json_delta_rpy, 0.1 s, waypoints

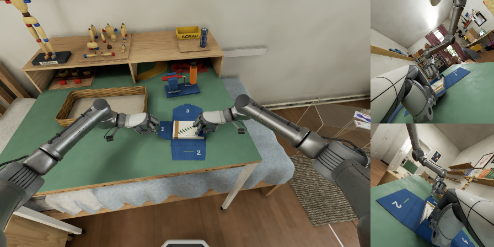R 614 -60 23, 0 45 -89, 0 89 45, 0, tips 23 48 87, 18 55 135, 6 48 80, -11 44 71. L 611 133 31, 5 -61 -79, -7 79 -61, 0, tips 22 -47 87, 20 -45 132, 6 -47 80, -11 -43 72. Base. Head 0 49. Camera 130 3 643, 66 0 -75, 0 -100 0

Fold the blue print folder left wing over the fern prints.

{"right": {"position": {"x": -0.2, "y": -2.5, "z": -12.1}, "rotation": {"roll": -0.2, "pitch": 0.2, "yaw": 0.1}, "thumb": {"thumb_x": 0.4, "thumb_y": -0.2, "thumb_z": -0.1}, "index": {"index_x": -1.0, "index_y": -4.9, "index_z": -2.0}, "middle": {"middle_x": 0.0, "middle_y": 0.0, "middle_z": -0.1}, "ring": {"ring_x": 0.0, "ring_y": 0.2, "ring_z": 0.3}}, "left": {"position": {"x": 0.4, "y": -6.6, "z": 5.4}, "rotation": {"roll": 0.4, "pitch": 0.2, "yaw": 0.4}, "thumb": {"thumb_x": 0.2, "thumb_y": -1.1, "thumb_z": -0.1}, "index": {"index_x": -1.9, "index_y": -10.7, "index_z": 3.9}, "middle": {"middle_x": 0.0, "middle_y": 0.0, "middle_z": -0.1}, "ring": {"ring_x": 0.0, "ring_y": 0.0, "ring_z": -0.1}}, "base": {"forward": -0.2, "left": 0.2, "turn_left": 0.0}, "head": {"pan": -0.2, "tilt": -0.4}}
